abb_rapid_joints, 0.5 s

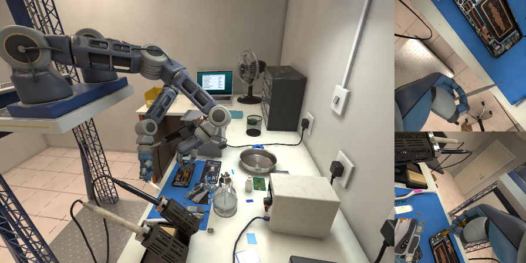R joints -39 98 -56 65 -133 -90 -41, 632 -97 98, -17 -8 -98, -88 -43 19, 0, tips 20 36 102, 20 49 106, 4 40 103, -9 32 50. L joints 33 111 41 117 19 -32 44, 468 -118 24, 15 -94 -31, 10 -30 95, 0, tips 15 -31 90, 17 -42 92, 5 -37 57, -8 -35 51. Torso joints 723. Camera 813 -630 516, -21 87 -45, 98 20 -6
T_ROB_R: MoveAbsJ [-38.6,98.5,-56.1,64.6,-133.4,-89.8,-41.2], vmax, fine, tool0;
T_ROB_R: g_MoveTo 0.0;
T_ROB_R: Set_thumb [19.7,36.3,101.7];
T_ROB_R: Set_index [20.3,48.7,105.8];
T_ROB_R: Set_middle [4.3,40.4,102.9];
T_ROB_R: Set_ring [-8.5,32.1,49.6];
T_ROB_L: MoveAbsJ [32.7,111.1,40.8,117.1,19.3,-32.1,44.2], vmax, fine, tool0;
T_ROB_L: g_MoveTo 0.0;
T_ROB_L: Set_thumb [14.8,-31.3,90.1];
T_ROB_L: Set_index [16.6,-42.3,91.8];
T_ROB_L: Set_middle [5.3,-36.5,57.5];
T_ROB_L: Set_ring [-8.4,-35.0,50.7];
Set_torso [722.8];

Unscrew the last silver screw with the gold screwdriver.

T_ROB_R: MoveAbsJ [-33.3,97.8,-54.8,61.8,-129.5,-95.3,-32.7], vmax, fine, tool0;
T_ROB_R: Set_thumb [15.5,40.6,100.1];
T_ROB_R: Set_index [18.5,41.2,103.1];
T_ROB_R: Set_middle [4.5,40.8,103.1];
T_ROB_R: Set_ring [-8.5,32.0,49.6];
T_ROB_L: Set_thumb [15.5,-34.7,88.6];
T_ROB_L: Set_index [16.5,-38.6,89.9];
T_ROB_L: Set_middle [5.3,-36.5,58.1];
T_ROB_L: Set_ring [-8.4,-35.0,50.6];
